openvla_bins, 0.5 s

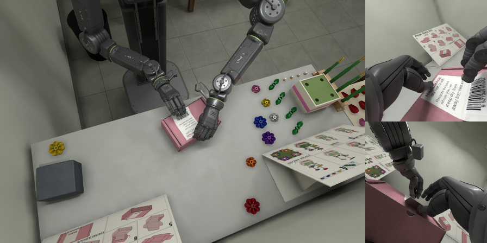R -4 -39 779, 42 86 29, 32 16 -93, 19, tips 13 22 104, 18 53 106, 4 54 105, -11 54 102, -23 55 92. L 49 46 760, -45 69 57, 6 -61 79, 12, tips 13 -28 104, 18 -53 106, 3 -53 105, -11 -53 102, -23 -54 92. Base. Camera 1584, 7 -37 -93

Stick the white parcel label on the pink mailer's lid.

118 114 133 128 128 128 50 127 130 128 128 128 128 128 128 128 128 128 128 128 128 128 128 128 128 128 128 128 100 127 129 128 128 128 128 128 128 128 128 128 128 128 128 128 128 128 128
